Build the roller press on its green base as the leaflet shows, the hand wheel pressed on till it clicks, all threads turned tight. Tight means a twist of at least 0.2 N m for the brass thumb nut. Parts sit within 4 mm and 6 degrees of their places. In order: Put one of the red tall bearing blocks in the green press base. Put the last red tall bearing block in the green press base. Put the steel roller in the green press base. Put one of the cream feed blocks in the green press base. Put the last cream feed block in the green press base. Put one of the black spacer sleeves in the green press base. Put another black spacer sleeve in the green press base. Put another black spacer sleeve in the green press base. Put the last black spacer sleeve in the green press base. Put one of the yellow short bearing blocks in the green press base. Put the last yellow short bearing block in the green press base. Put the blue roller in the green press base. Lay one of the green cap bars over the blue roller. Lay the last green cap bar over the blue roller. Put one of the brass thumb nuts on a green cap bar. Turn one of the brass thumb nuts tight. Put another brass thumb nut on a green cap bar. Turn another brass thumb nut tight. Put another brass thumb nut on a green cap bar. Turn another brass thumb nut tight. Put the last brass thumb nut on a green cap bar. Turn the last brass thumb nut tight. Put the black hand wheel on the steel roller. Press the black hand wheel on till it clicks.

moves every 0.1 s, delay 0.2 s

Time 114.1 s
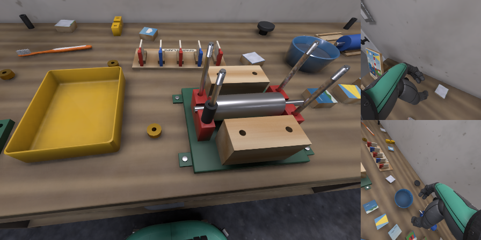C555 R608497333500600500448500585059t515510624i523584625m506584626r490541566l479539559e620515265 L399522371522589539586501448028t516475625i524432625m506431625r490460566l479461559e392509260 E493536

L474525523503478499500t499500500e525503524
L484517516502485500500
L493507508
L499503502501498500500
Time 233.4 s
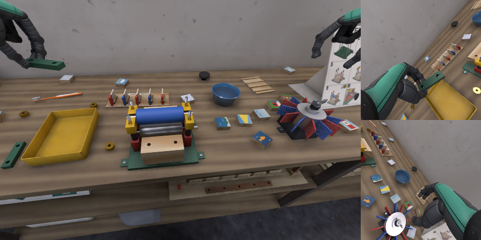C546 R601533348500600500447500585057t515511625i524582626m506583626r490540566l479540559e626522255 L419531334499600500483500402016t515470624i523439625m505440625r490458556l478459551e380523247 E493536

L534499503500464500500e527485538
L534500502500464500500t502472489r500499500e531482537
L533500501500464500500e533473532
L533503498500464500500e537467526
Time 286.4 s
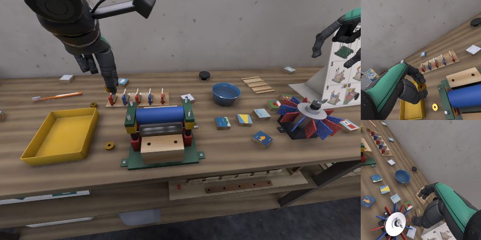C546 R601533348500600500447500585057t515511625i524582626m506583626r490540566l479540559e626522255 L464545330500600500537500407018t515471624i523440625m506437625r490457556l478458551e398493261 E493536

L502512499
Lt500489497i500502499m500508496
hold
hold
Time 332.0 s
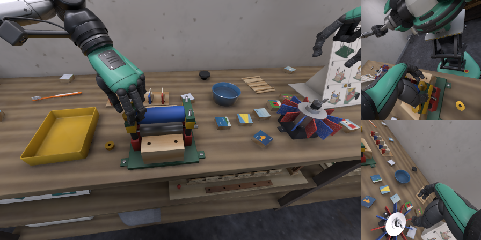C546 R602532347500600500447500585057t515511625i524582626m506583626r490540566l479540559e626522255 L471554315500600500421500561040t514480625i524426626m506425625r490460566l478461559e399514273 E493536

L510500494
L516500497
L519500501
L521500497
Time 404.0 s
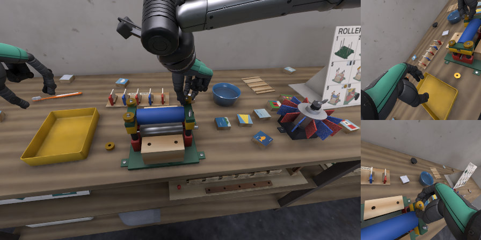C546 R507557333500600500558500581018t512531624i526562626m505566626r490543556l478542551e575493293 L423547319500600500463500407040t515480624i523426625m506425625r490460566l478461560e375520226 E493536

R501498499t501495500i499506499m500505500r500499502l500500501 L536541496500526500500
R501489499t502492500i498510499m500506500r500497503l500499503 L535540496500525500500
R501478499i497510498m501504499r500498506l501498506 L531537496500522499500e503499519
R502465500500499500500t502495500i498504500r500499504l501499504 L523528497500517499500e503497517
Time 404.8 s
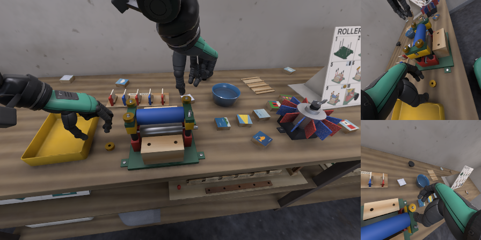C545 R508547333500600500558500582038t514521624i524575625m506573625r490540562l478540556e577490291 L445573317499600500420499441040t515481624i523426625m506425625r490460566l478461560e377520238 E493536

R560499533501474500500r500500502l500500502e558526476
R559499533501474500500r500500502e552528474
R558500533501474500500l501500501
R559501533501474499500
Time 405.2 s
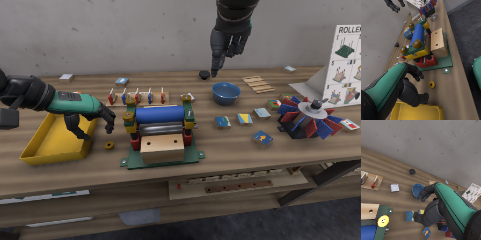C546 R529540345500600499528501596038t515521624i524573626m506573625r490540564l478540558e599496282 L447574317500600500418499443040t515481624i523426625m506425625r490460566l478461560e377520238 E493536

R559502533501474499500l501499501
R559504532501474500500
R558507532500474500500e510516493
R556510531501475500500e503509500
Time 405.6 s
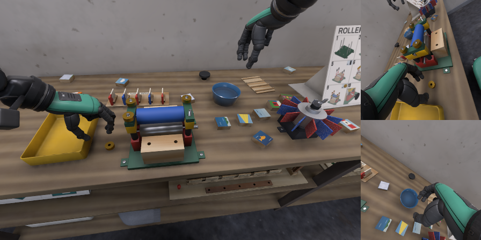C546 R553540359500600500492500600038t515521624i524573626m506573625r490540566l479539559e614507273 L447574317500600500418500443040t515481624i523426625m506425625r490460566l478461560e377520238 E493536

R551511529501476499500
R540509522501481499500
R527507515501487499500
R514503507
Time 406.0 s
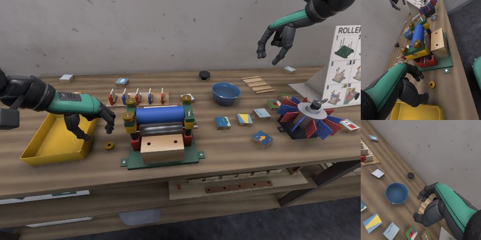C546 R576544371499600499458500591038t515521624i524573626m506573625r490540566l479539560e616512273 L447574317500600500418500443040t515481624i523426625m506425625r490460566l478461560e377520238 E493536

R504500502501498500500
hold
hold
L504508498500500499500
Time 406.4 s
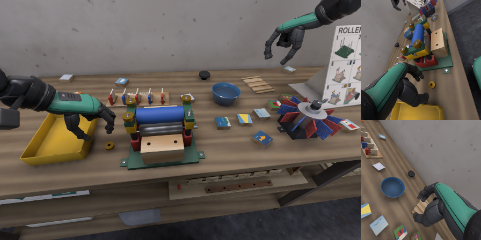C546 R583545375499600500447500585038t515521624i524573626m506573625r490540566l479539560e614514275 L447574317500600500418499443040t515481624i523426625m506425625r490460566l478461560e377520238 E493536

L508517497
L509523496
L507525497500500499500
L504524498
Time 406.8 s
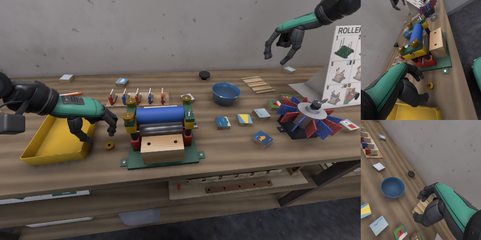C546 R583545376499600500447500585038t515521624i524573626m506573625r490540566l479539560e614514275 L448578316500600500418500443040t515481624i523426625m506425625r490460566l478461560e377521239 E493536

L501520499e500501502
L500511500
hold
hold
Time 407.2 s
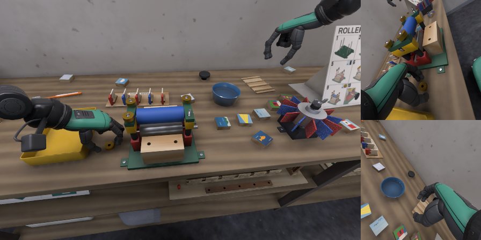C546 R583545376500600500448500585038t515521624i524573626m506573625r490540566l479539560e614514275 L450587315501600499418501443040t515481624i523426625m506425625r490460566l478461560e377523240 E493536

hold
Lt500495500i500503500m500505500
L500498499
Li500503500
Lt500496500i500503500m500505500
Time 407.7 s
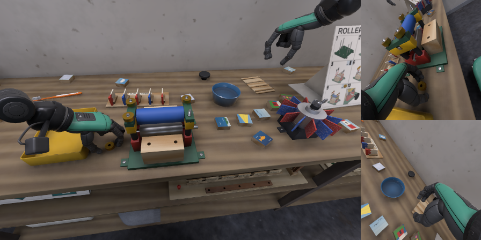C546 R583546376500600500448500585038t515521624i524573626m506573625r490540566l479539560e614514275 L450588316501600500418501442039t515480624i523426625m506426625r490460566l478461560e377523241 E493536

Li500503500
Lt500497500i500503500m500505500
Lt499497500i500503500m500505500
Lt499496500i500503500m500505500
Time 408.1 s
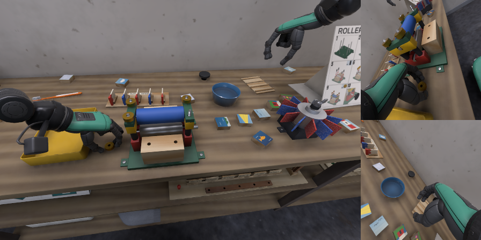C546 R583546376500600500448500585038t515521624i524573626m506573625r490540566l479539560e614514275 L450588315501600500418501442028t516474624i523431625m506432625r490460566l478461560e377522240 E493536

Li500503501m501500500
Lt500501500i500503501m500499500
Li500504501
Li500506500
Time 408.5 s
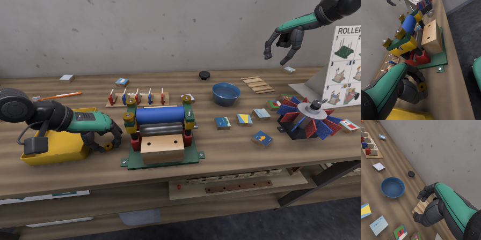C546 R583545376500600500448500585038t515521624i524573626m506573625r490540566l479539560e614514275 L450588315501600500418501442022t515472625i523434625m506436626r490460566l478461560e377522240 E493536

Li500507500
Li500507500
Lt500498499i500502499m500501499
L499498500t501492498i500503498m500504498r500500499l501499499
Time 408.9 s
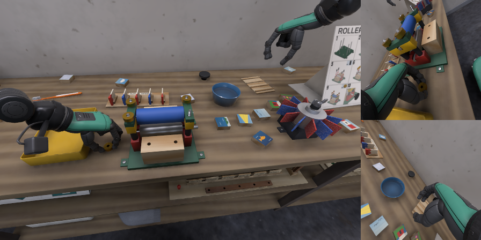C546 R583546376500600500448500585038t515521624i524573626m506573625r490540566l479539560e614514275 L450588315501600500418501442022t515474624i523440626m506435626r490460566l478461560e377522240 E493536

L500490500t501489498r500500497l501500497
L500479500t501491498i499504498m500503499l501500497
L502468500500501500500t501491498i499505498m500504499r500500497l501500497
L504459500t501490498i498506498m500505499r500500497l501500497
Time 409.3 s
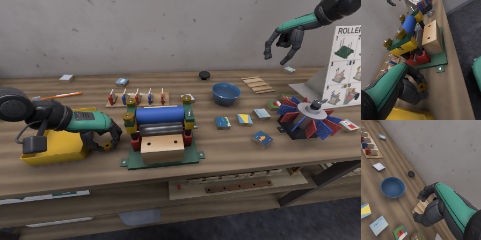C546 R583546376500600500448500585038t515521624i524573626m506573625r490540566l479539560e614514275 L450587315501600499418501442019t515472624i524441625m506436625r490460565l479461559e377522240 E493536

L508447500500502500500t501489497m500506498r500500497
L511439501500502500500i499507498r500500497l500500498e505479505
L515435501500503500500t501487497m500506498r500500497l500500498
L521437502500505500500t501485496i499508497m500507497
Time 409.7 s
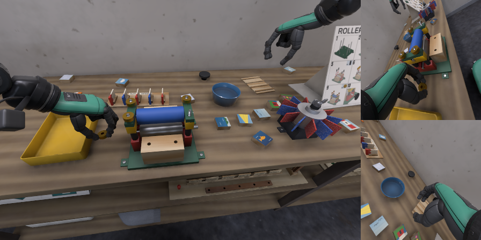C546 R583545376500600500448500585038t515521624i524573626m506573625r490540566l479539560e614514275 L452570316501600500417501444018t515471624i523441625m506437625r490460561l480461555e377519240 E493536

L534447502499508500500t501484495i498509497m499508497r500499498l500499498
L547460504499511500500e523473534
L559477504500514500500t502484495i498508497e530475540
L565491505500515500500m500508497r499499499l500499499e534482543
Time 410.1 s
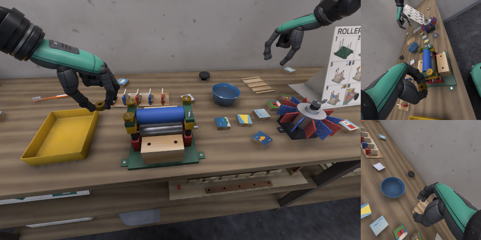C545 R583546376500600500448500585038t515521624i524573626m506573625r490540566l479539560e614514276 L458548316501600500414501448017t515471624i524442625m507437625r491460558l479461553e382509247 E493536

L568500505500516499500e539488545
L567505504500516499500e542493543
L562510503500515499500r500499499l500499500e541497537
L555514503500513499500e540501532
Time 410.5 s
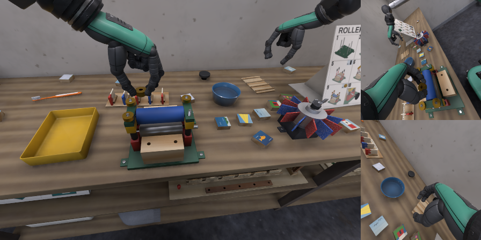C546 R583545375500600500448500585038t515521624i524573626m506573625r490540566l479539560e614514275 L482539318500600499406500466017t515471624i524442625m506437625r490459557l479459551e396500264 E493536

L535518503501508499500
L516519502501504499500
L503513500
Lt501489498i499506499m500506498r500499499
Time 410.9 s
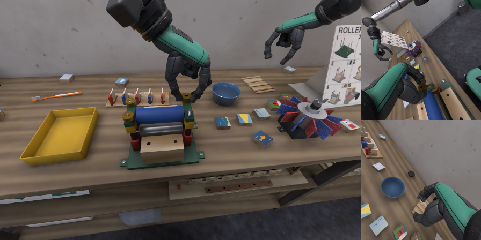C546 R583545375500600500448500585038t515521624i524573626m506573625r490540566l479539560e614514275 L508544319500600499401500487017t515471624i524442625m506437625r490458556l478458551e412500277 E493536

L499500500
Li499506498
Lt501489497
hold
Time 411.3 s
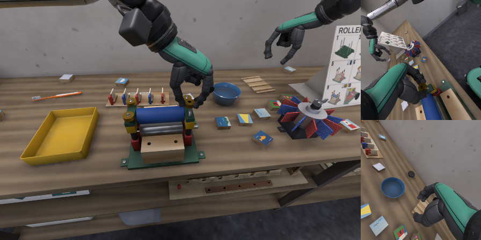C546 R583545375500600500448500585038t515521624i524573626m506573625r490540566l479539560e614514275 L509548319501600499401501488017t515471624i524442626m506437625r490457556l478458551e412502278 E493536

hold
L499500500
hold
hold
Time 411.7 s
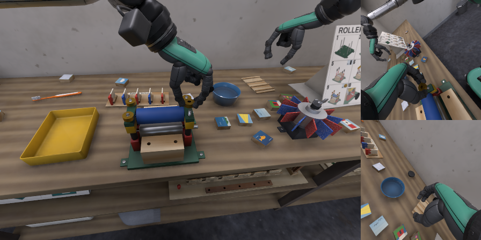C546 R583545375500600500448500585038t515521624i524573626m506573625r490540566l479539560e614514275 L509548319501600499401501487017t515472624i524442625m506437625r490457556l478458551e412502278 E493536

hold
L501501498504499500500
L502503497507499501500
L502505496507500501500
L502506497
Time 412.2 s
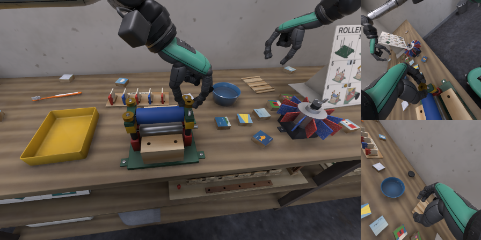C546 R583545375500600500448500585038t515521624i524573626m506573625r490540566l479539560e614514275 L509548319501600501401501487017t515472624i524442625m506437625r490457556l478458551e412502277 E493536

L501506499502500500500
L501506500
L500504500
hold
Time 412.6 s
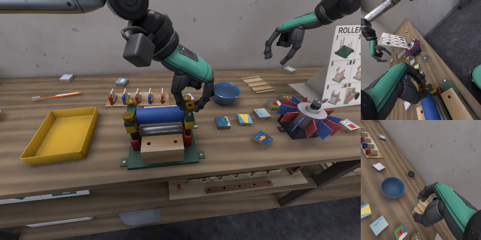C546 R583545375500600500448500585038t515521624i524573626m506573625r490540566l479539560e614514275 L509550319500600507401501487017t515472624i524442625m506437625r490457556l478458551e411501277 E493536

hold
hold
L500502500
L500504500
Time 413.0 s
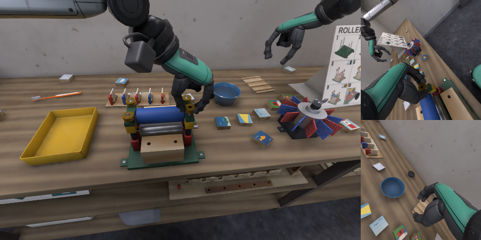C546 R583545375500600500448500585038t515521624i524573626m506573625r490540566l479539560e614514275 L509552319500600508401501487017t515472624i524442625m506437625r490457556l478458551e411501277 E493536

L500505500
L500505500e499499499
Le501496499
hold
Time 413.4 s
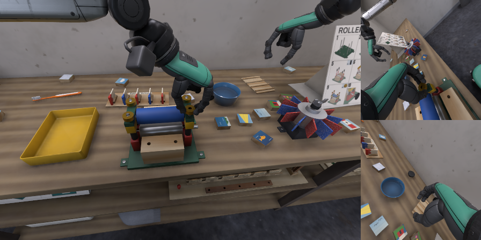C546 R583545375500600500448500585038t515521624i524573626m506573625r490540566l479539560e614514275 L509553319500600508401501487017t515471624i524442625m506437625r490457556l478458551e411502277 E493536

Lt501487496m500507497
Lt500488497i499505498m500506497
Lt500491498i499504499m500505498
Lt500497500i500501500m500502500
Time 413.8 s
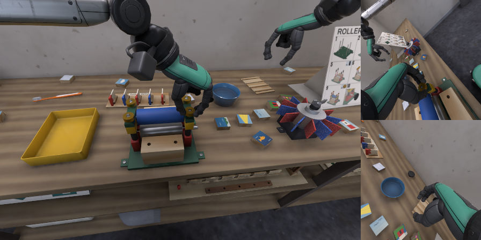C545 R583546376500600500448500585038t515521624i524573626m506573625r490540566l479539560e614514276 L509554319500600508401501487017t515471624i524442625m506437625r490457556l478458551e411501277 E493536

Lt500501500i500499500m500499500
Lt500501500i500499500m500499500
Lt500502500i500498500m500498500
Lt500502500i500498500m500498500
Lt500505500i500493500m500494500r500501501l500501501
Lt500508500i500486500m500491500r500501502l500500503
